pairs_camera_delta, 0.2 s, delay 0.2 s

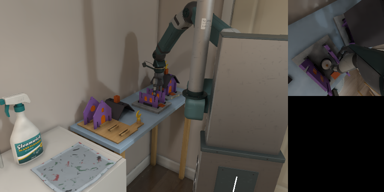R 68 -9 1381, -23 94 -27, 36 33 87, 14, tips 16 39 125, 23 68 95, 5 68 102. Base. Camera 582, 2 -92 -40

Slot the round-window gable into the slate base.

position x=-22 y=-53 z=-40 rotation rx=+0.4 ry=-6.3 rz=-1.8 grip=-1 thumb thumb_x=+0 thumb_y=+0 thumb_z=+0 index index_x=+0 index_y=+0 index_z=+0 middle middle_x=+0 middle_y=+0 middle_z=+0 | base forward=+0 left=+0 turn_left=+0.0
